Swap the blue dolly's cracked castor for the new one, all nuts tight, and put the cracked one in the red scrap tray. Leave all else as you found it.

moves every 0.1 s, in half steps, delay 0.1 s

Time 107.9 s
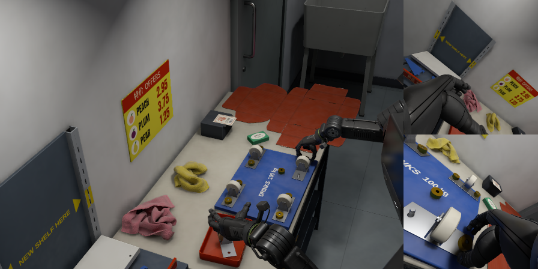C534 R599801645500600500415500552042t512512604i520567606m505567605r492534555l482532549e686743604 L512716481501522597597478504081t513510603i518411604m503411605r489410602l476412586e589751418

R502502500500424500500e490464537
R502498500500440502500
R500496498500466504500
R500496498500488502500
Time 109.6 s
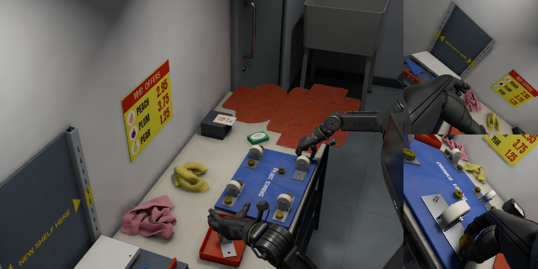C534 R599802645500600500401500514022t512521605i521556606m505556606r492534555l482532549e685738609 L512716481501522597597478504081t513510603i518411604m503411605r489410602l476412586e589750418

R502500498500538500500t502519494i498488496m500492496l501500498e507526475
R502500498500576500500r500500497l501500498
R502498498500604500500t503519494i498487496m500491497l501500498
R502498498502608500500t505521493i498486496m500489496r500500498l500500498
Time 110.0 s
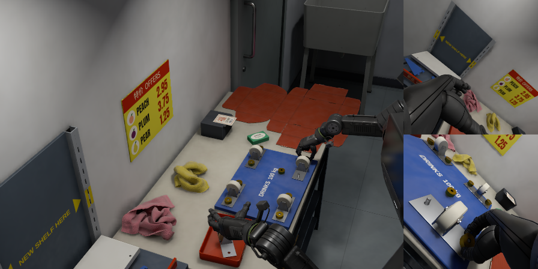C534 R599802645500600499412501547019t510523604i521554606m505556605r492534553l483533547e685746601 L512716481501522597597478504081t513510603i518411604m503411605r489410602l476412586e589750418

R502496500502580500500t507524491i497485495m499487495r500500498l500500498
Rt508526490i497484494m499485494r500500498l500500498
Rt510526490r500500498
Rm499486494r499500498l500501498
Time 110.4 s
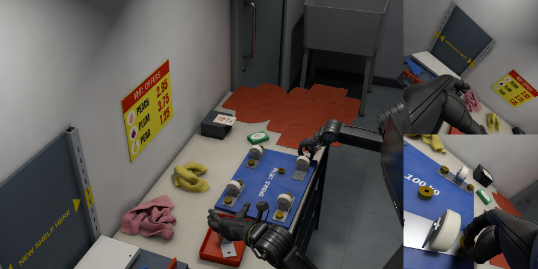C534 R599802645500600500433500574018t508523604i522553606m506555605r492534550l482533545e682756593 L512716481501522597597478504081t513510603i518411604m503411605r489410602l476412586e589750418

Rt511526490r499500498
R502498500500506500500
R502498500500538500500
R502498498500566500500t512527489i495485494r500501499l500501499
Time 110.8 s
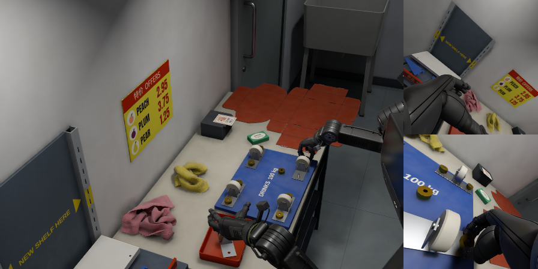C534 R599802645500600500437500578018t508523604i523552605m505555605r491534548l482534543e681757592 L512716481501522597597478504081t513510603i518411604m503411605r489410602l476412586e589750418

R502498498500562500500
hold
Rt514526489i496487495m500484493r500501499l500501500
hold
